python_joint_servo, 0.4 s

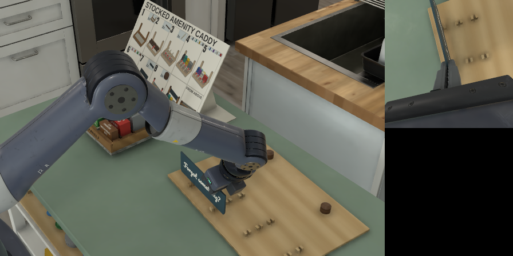R joints 19 62 61 32 67 62, 617 -73 82, 5 50 -87, 99 -11 0, 3. Torso joints 575. Base. Camera -37 -793 963, 51 63 -59, 78 -63 0
arm.servo_j([0.327, 1.089, 1.061, 0.558, 1.176, 1.086])
arm.gripper.move(0.003)
torso.move(0.575)
base.move(0.000, 0.000, 0.000)

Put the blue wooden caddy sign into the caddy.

arm.servo_j([0.250, 0.953, 1.069, 0.557, 1.261, 1.206])
arm.gripper.move(0.000)
